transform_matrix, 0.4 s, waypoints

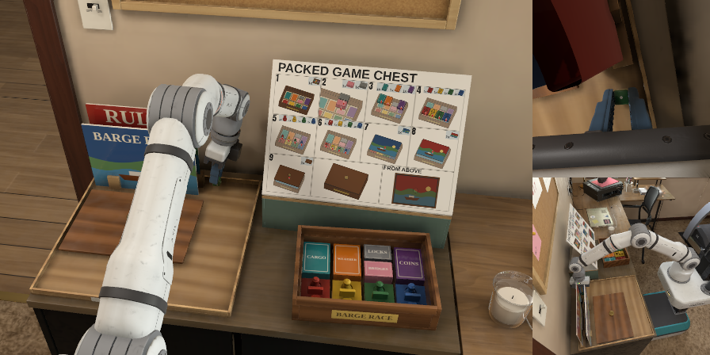R 733 17 50, -1 21 -98, 99 -15 -4, 17. Base. Camera -395 -282 1007, 76 12 -64, 15 -99 0
matrix: 0.160 0.987 -0.008 0.733 0.965 -0.155 0.212 0.017 0.208 -0.041 -0.977 0.050; gripper: 0.017
base: 0.000 0.000 0.000

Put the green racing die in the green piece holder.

matrix: 0.262 0.964 -0.043 0.736 0.964 -0.260 0.054 0.002 0.041 -0.056 -0.998 0.050; gripper: 0.000
